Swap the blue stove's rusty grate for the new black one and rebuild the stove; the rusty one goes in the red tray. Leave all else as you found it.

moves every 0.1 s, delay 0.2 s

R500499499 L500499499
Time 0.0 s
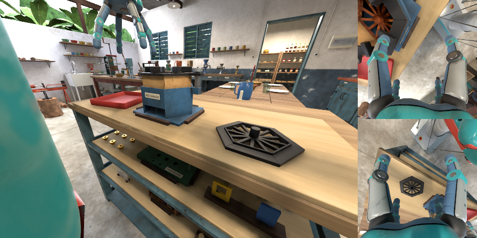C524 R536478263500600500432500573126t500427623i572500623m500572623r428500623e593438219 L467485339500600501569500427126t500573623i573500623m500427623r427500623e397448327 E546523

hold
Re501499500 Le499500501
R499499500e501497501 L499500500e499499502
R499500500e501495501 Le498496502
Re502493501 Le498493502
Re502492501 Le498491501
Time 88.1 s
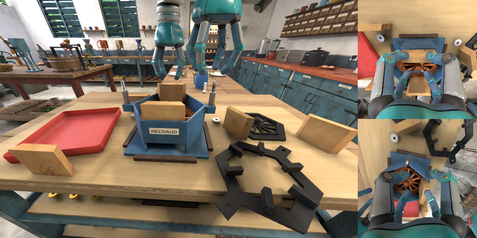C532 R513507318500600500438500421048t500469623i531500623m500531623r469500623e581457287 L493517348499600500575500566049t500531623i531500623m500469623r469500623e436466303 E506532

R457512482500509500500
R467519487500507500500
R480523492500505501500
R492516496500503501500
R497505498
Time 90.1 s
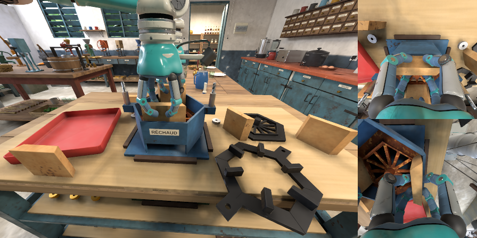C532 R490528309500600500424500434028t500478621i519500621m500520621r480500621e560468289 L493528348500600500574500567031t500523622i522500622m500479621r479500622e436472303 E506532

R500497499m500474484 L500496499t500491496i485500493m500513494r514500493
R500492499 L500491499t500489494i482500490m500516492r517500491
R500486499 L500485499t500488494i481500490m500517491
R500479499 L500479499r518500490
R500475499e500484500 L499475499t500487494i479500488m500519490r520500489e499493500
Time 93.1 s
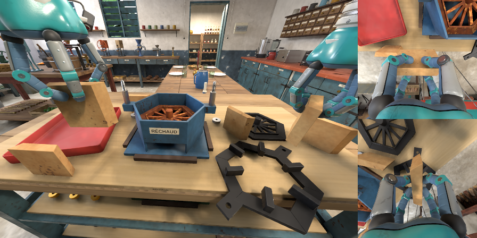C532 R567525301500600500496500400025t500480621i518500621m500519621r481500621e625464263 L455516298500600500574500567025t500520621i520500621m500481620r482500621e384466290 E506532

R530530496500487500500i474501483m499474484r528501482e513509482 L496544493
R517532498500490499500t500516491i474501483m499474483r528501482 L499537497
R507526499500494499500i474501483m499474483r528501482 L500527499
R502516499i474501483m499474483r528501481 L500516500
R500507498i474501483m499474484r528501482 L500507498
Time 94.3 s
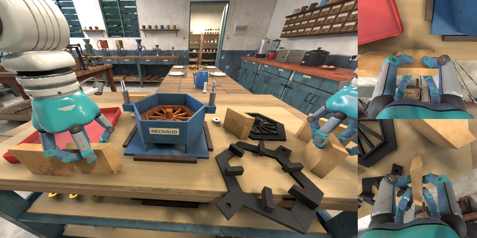C532 R584545299500600500519500402025t500480621i518500621m500519621r481500621e634471251 L453544294500600500574500567025t500520621i520500621m500481620r482500621e381483286 E506532

Rt500497500i503500500m500503500r497500500 Lt500503500i503500500m500497500r497500500
Ri503500500m500503500r497500500 Lt500503500i503500500m500497500r497500500
Rt500498500
Rr498500500
R500496499t500497500i505500500m500504500r496500500 L499497500t500504501i504500501m500495501r495500501
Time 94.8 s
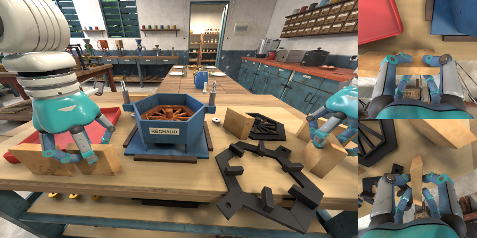C532 R584545299500600500519500402033t500476621i522500621m500523621r477500621e634471251 L453544294500600500574500567033t500524621i523500621m500478621r478500621e381483286 E506532

R500486499t500495501i506500501m500505501r495500501 L499487500t500505501i505500501m500494501r494500501
R499474501t500494502i507500502m500506502r494500502 L501476500t500505501i506500501m500494501r493500501
R496468511500503499500t500496502m500505502 L507467505t500504501m500495501r495500501
R493470524500505500500i504500501r497500501 L514464512i503500501m500497501
R489482538500506500500 L525470522500501500500m500498501r498500501
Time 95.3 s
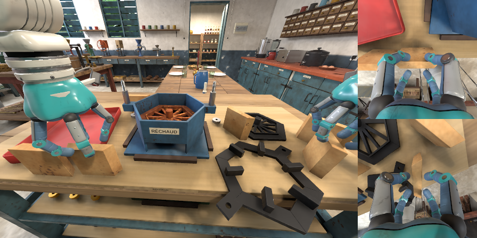C532 R583537300500600500519500402044t500471622i528500622m500528622r472500622e634468250 L453537295500600500574500567044t500529622i529500622m500472622r472500622e381480287 E506532

R486495547500507500500m500501500 L533480529
R484505550500508500500t500499500m500501500r499500500 L536486531
R484510549501508500500 L537489532
R485515547501508499500 L538493532
R487519544501508499500e462513528 L538496532
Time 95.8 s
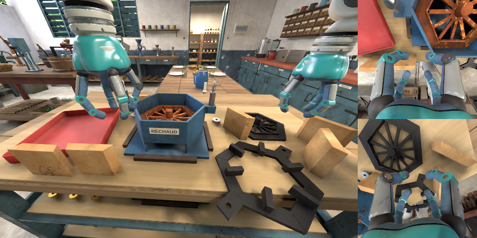C533 R576533323499600499506500400048t500469623i531500623m500531623r469500623e623469265 L469525308500600500574500567048t500531623i531500623m500469623r469500623e395474296 E506532

R490525533501507500500e469514519 L538500532
R495526519501505500500 L536505530501500500500
R498519507 L527513522
R499506502 L516519513
R499500500 L507514506
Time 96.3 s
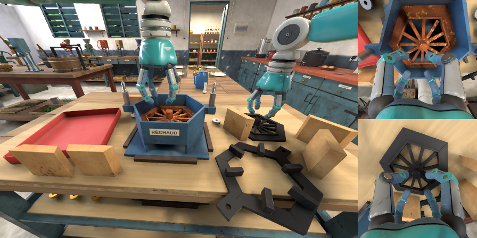C533 R571546341500600500494500400049t500469623i531500623m500531623r469500623e606478278 L489526325500600499575501567048t500531623i531500623m500469623r469500623e419475303 E506532

L502505502
hold
L500499499
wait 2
R501509499t500505500i496500500m500495500r505500500 L500511499t500495500i495500500m500505500r505500500
R501520499 L500522500
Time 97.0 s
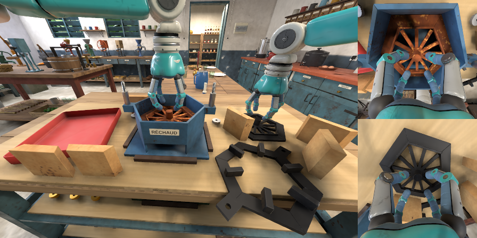C532 R571547341500600500494500400049t500469623i531500623m500531623r469500623e605479278 L492532328500600500574500567048t500531623i531500623m500469623r469500623e424478303 E506532

R500521499t500505500i496500500m500495500 L500522500500501500500i495500500r505500500
R500515499t500505500i496500500m500495500r505500500 L500515500t500495500i495500500m500505500r505500500
R501507499t500505500i496500500m500495500r505500500 L500507499t500495500i495500500m500505500r505500500
R500501499i496500500 L500501499t500499500i499500500m500501500r501500500
Rt500501500i499500500m500499500r501500500 Lt500492497i486500495m500513495r513500495
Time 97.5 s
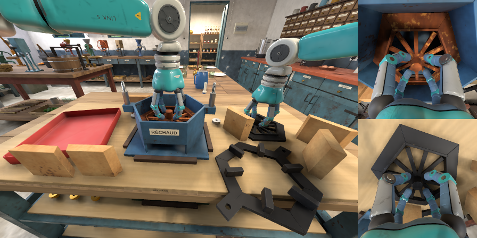C533 R571556341500600500494500400038t500474623i527500623m500526623r474500623e603484278 L492541329500600500575500566038t500526623i526500623m500474623r474500623e425482302 E506532

Rt500507497i490500496m500489496r511500496 Lt500497500i496500500m500503500r503500500
Rt500503500i497500500m500497500r503500500 Lt500496501i496500501m500503501r504500501
Rt500504501i497500501m500496501r504500501 Li504500501m500500502r501500502
Rt500502501i499500502m500499502r501500502 Lt500497501i503500500m500503501r503500501
Rt500498501i497500501m500497501r503500501 Lt500495500m500505500r505500500
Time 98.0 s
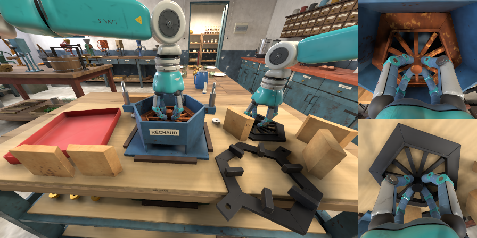C533 R571556341500600500494500400023t500481622i519500621m500518621r482500621e603485278 L492541329500600500575500566025t500519622i519500623m500481622r481500622e425482302 E506532

Rt500497500i495500500m500494500r505500500 Lt500494500m500505500r505500500
Ri495500500m500494500r506500500 Lt500494500m500505500r506500500
Ri495500500m500494500r506500500 Lt500500499m500500499r506500499
Rt500508497i491500496m500490495r510500495 Lm500500499r506500499
Rt500520490i475500484m500475482r526500482 Lt500485492i484500493m500519490r517500490
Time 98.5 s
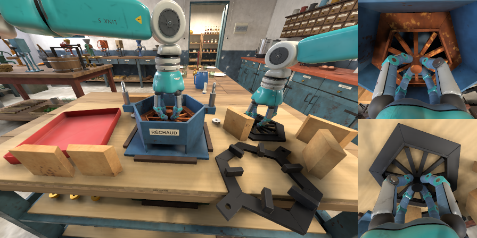C532 R571556341500600500494500400022t500479624i517500623m500515624r484500624e603485278 L492541329500600500575500566018t500515624i522500623m500484624r486500624e425482302 E506532

Rt500529481i463500468m500463466r537500466 Lt500475485i471500483m500531479r528500479
Rt500529479i461500463m500462462r539500462 Lt500473483i468500479m500535475r532500474
Rm500463464r538500464 Lt500472480i466500475m500536470r533500470
Ri461500465 Lt500470477i463500471m500538466r535500467
R501496500r537500465 L498497501t500469476i462500469m500539464r535500465
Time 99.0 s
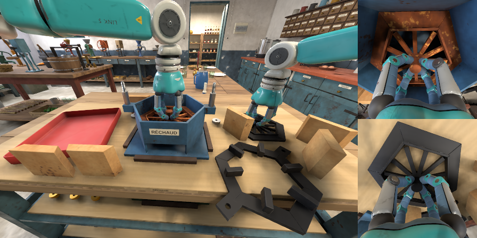C532 R571557341500600500494500400014t500483622i515500622m500511622r488500622e603485278 L493541328500600500575500566013t500513623i519500622m500486622r491500622e425483302 E506532

R501491500m500463465 L498492501
R501484500 L498485501r535500466
R499475500 L499476500
R498470499 L499471499t500470477i461500468m501539465r534500467
R499468499 L499470499i459500464m501538465r532500468
R500473499 L500474500
R500482499 L500478500
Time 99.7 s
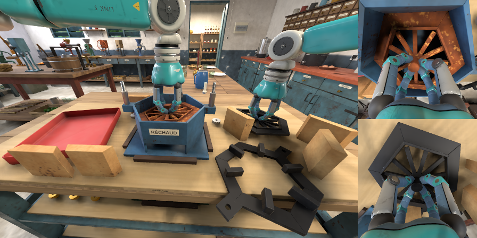C533 R571550341500600500494500400014t500483622i515500622m500511622r488500622e605481278 L492535328500600499575500566011t500511622i521500623m500487622r493500621e425479302 E506532

Li459500465m501538466r531500470
Lm502538465
Li459500463m502538465
Lt501472478i458500463m502538466
L501492498t501472478m502538466
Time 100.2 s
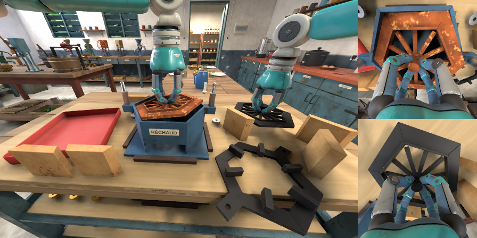C533 R571544341500600500494500400014t500483622i515500622m500511622r488500622e606478278 L492529328500600499575500566010t500511622i521500623m500487622r493500621e424476303 E506532

L502488497t501472478m503538466r531500471
Ri461500464m500464466r537500466 L502483497t501472478m503538465
L501479497t501472478i459500463m503538465
L500478498t501472478m503538465
L500480498t501472478m503538465r531500472
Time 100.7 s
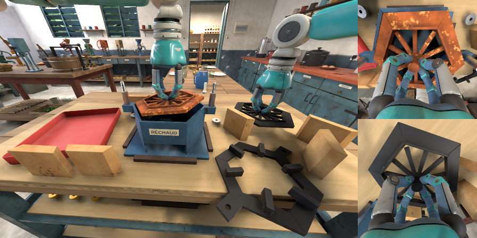C533 R571544341500600500494500400014t500483622i515500622m500511622r488500622e606478277 L493525328500600499575500566010t500511622i521500623m500487622r493500621e425474303 E506532

L500486498t501472478m503538465r530500472
L500490498t501472478i458500462m504538465
Lt502472478m504538465r530500473
Lt502472478m504538465
Lt500473478i457500465r530500469
